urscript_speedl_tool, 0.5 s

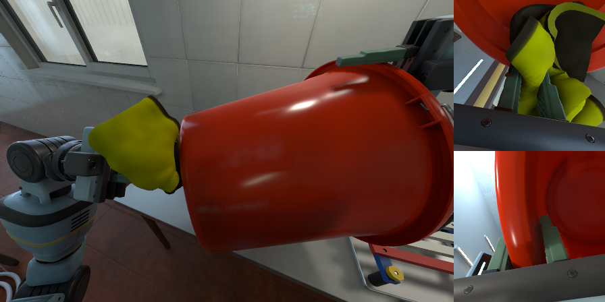R 182 61 259, -97 13 18, 13 99 0, 28. L -104 172 160, 98 -4 -18, 9 -72 69, 20. Base. Head 0 40. Camera 615, 0 64 77, 100 0 0

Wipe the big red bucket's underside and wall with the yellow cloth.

speedl(in_tool([0.000, 0.000, 0.000, 0.00, 0.00, 0.00]), a=5) # right
rq_move(255) # right
speedl(in_tool([0.009, 0.124, -0.002, 0.01, -0.01, -0.73]), a=5) # left
rq_move(230) # left
set_base([0.000, 0.000, 0.000])
set_head([0.00, 0.00])
